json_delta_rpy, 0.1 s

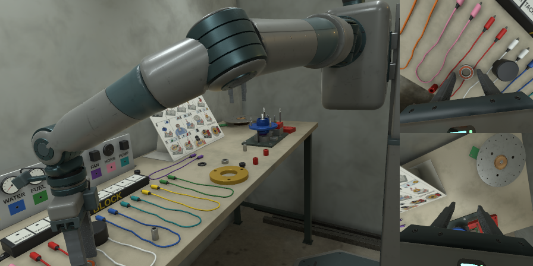R 631 -309 185, 0 0 -100, -50 -86 0, 69. L 431 792 19, 0 0 -100, 71 -71 0, 65. Base. Camera -67 1048 394, 57 -79 -24, -82 -56 -9

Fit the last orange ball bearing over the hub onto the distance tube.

{"left": {"grip": 0.20}}
